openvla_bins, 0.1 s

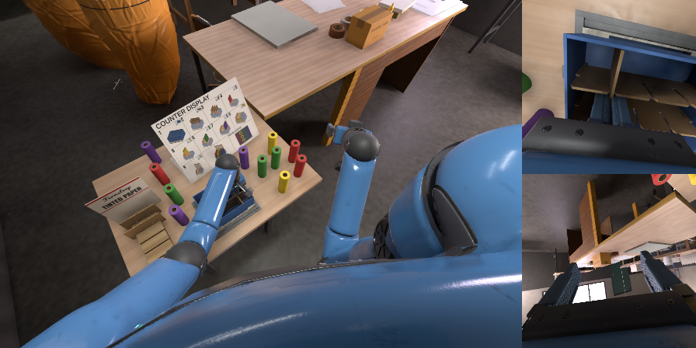R 281 -146 744, 17 -37 92, -98 -18 11, 94. L -109 84 919, 0 51 86, -80 51 -30, 7. Base. Camera 1755, 0 -51 -86

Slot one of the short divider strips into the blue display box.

128 128 128 128 128 128 255 128 128 128 128 128 128 59 128 128 128
